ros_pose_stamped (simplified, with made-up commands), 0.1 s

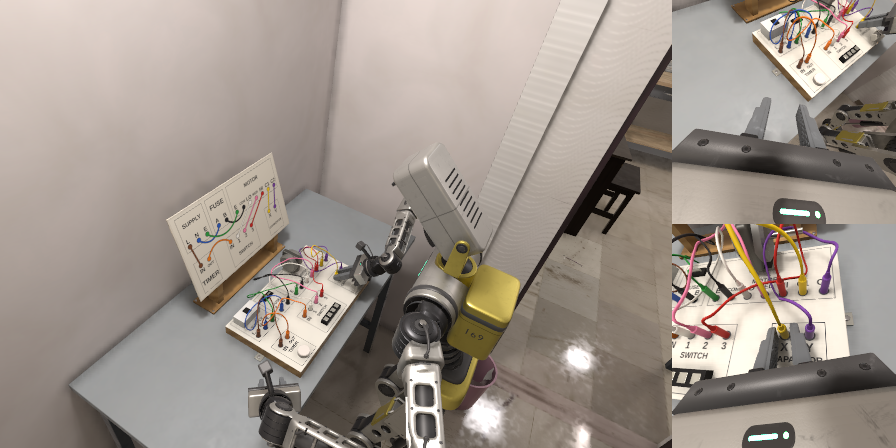R 395 -120 896, 76 16 -62, 20 -98 0, 18. L 309 397 1019, 48 -58 -66, -77 -64 0, 36. Base. Camera 16 828 1960, 31 -71 -63, -86 -49 12
right_pose: {position: {x: 0.3951, y: -0.1199, z: 0.8957}, orientation: {x: -0.897, y: -0.092, z: -0.431, w: 0.045}}
right_gripper: {position: 0.0177}
left_pose: {position: {x: 0.3091, y: 0.3975, z: 1.0185}, orientation: {x: 0.824, y: -0.388, z: 0.375, w: 0.175}}
left_gripper: {position: 0.0364}
base: {forward: 0.0000, left: 0.0000, turn_left: 0.000}

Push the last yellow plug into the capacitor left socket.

right_pose: {position: {x: 0.3941, y: -0.1199, z: 0.8997}, orientation: {x: -0.897, y: -0.092, z: -0.431, w: 0.046}}
left_pose: {position: {x: 0.3091, y: 0.3974, z: 1.0183}, orientation: {x: 0.824, y: -0.388, z: 0.375, w: 0.175}}
